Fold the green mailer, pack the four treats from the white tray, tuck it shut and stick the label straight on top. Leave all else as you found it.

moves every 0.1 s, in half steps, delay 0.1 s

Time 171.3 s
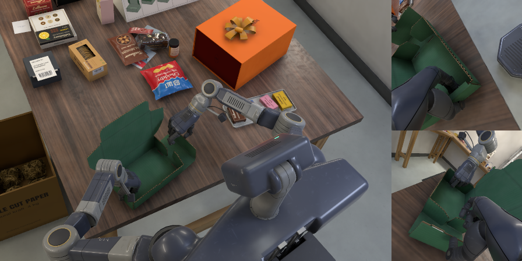C555 R517851481488599490424484437028t516518606i516578608m507544574r490540566l479539560e609805472 L474870432473595485426470440004t516467624i522448622m507447621r490457556l478458551e444793356

R463460464e480478513
R504468503
R548476542495502505500t500498501
R573486562493502509500
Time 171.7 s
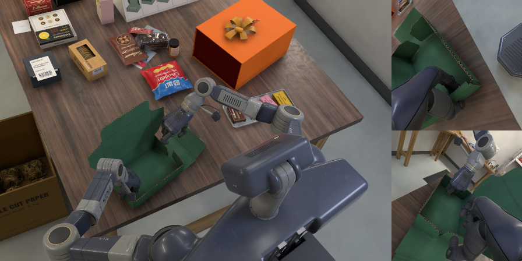C555 R517844481488599490424484437028t516518606i516578608m507544574r490540566l479539560e610802473 L474870433473595485426470440004t516467624i522448622m507447621r490457556l478458551e444793357

R579498563490498513500t500498501e536506489
R578508559488498514500e528506490
R576516556486498514500e518510491
R576518555486498514500e507510493
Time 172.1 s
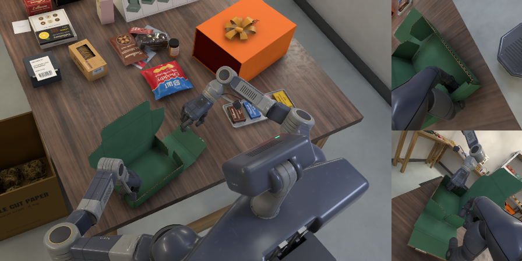C555 R533845493478596481427471438030t516516607i516578608m507544574r490540566l479539560e617804471 L474870433473595485426470440004t516467624i522448622m507447621r490457556l478458551e444793357

R569516549488498514500e498502500
R540510529
R513502508498500502500
hold
